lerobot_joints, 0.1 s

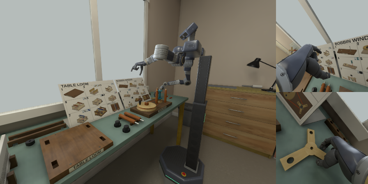R joints 76 35 -100 81 35 -40 1, 488 -235 18, 0 0 -100, 95 30 0, 43, tips 15 18 124, 23 76 125, 7 76 125, -10 40 66, -21 39 59. L joints 82 97 -83 131 39 -80 89, 462 340 412, 39 13 -91, -76 -51 -40, 57, tips 15 2 124, 15 -96 125, 6 -44 74, -10 -40 66, -22 -39 60. Torso joints 820. Base. Camera -215 1183 438, 60 -77 -21, -79 -61 0
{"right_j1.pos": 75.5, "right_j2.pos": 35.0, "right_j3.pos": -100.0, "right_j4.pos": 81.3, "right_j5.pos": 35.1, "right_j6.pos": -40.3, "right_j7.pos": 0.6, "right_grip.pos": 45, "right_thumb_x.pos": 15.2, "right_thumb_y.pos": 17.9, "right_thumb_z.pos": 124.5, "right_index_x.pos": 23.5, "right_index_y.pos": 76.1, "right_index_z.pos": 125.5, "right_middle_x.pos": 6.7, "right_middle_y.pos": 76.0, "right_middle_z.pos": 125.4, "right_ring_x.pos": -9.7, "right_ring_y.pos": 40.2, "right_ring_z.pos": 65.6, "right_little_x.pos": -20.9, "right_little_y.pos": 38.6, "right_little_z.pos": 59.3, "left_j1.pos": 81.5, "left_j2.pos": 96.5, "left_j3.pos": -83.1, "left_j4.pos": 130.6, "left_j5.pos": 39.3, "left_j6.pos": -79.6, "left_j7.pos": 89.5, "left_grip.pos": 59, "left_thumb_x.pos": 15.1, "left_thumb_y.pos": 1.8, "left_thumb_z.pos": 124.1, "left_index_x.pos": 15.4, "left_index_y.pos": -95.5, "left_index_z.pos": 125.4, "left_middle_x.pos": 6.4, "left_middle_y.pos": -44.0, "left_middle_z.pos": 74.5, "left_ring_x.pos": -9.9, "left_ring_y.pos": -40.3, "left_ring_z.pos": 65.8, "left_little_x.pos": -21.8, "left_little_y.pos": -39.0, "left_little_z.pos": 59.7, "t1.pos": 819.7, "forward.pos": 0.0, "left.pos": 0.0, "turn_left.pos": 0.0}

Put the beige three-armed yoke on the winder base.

{"right_j1.pos": 75.5, "right_j2.pos": 35.0, "right_j3.pos": -100.1, "right_j4.pos": 81.1, "right_j5.pos": 35.1, "right_j6.pos": -40.0, "right_j7.pos": 0.4, "right_grip.pos": 36, "right_thumb_x.pos": 15.2, "right_thumb_y.pos": 22.9, "right_thumb_z.pos": 124.5, "right_index_x.pos": 23.5, "right_index_y.pos": 71.2, "right_index_z.pos": 125.5, "right_middle_x.pos": 6.7, "right_middle_y.pos": 71.0, "right_middle_z.pos": 125.4, "right_ring_x.pos": -9.8, "right_ring_y.pos": 40.3, "right_ring_z.pos": 65.2, "right_little_x.pos": -20.6, "right_little_y.pos": 38.7, "right_little_z.pos": 59.3, "left_j1.pos": 81.5, "left_j2.pos": 96.5, "left_j3.pos": -83.1, "left_j4.pos": 130.6, "left_j5.pos": 39.3, "left_j6.pos": -79.7, "left_j7.pos": 89.5, "left_grip.pos": 59, "left_thumb_x.pos": 15.0, "left_thumb_y.pos": 1.9, "left_thumb_z.pos": 124.6, "left_index_x.pos": 15.4, "left_index_y.pos": -95.7, "left_index_z.pos": 125.4, "left_middle_x.pos": 6.4, "left_middle_y.pos": -44.1, "left_middle_z.pos": 73.7, "left_ring_x.pos": -10.1, "left_ring_y.pos": -40.0, "left_ring_z.pos": 65.7, "left_little_x.pos": -21.6, "left_little_y.pos": -39.1, "left_little_z.pos": 59.9, "t1.pos": 819.7, "forward.pos": 0.1, "left.pos": -0.2, "turn_left.pos": 0.0}
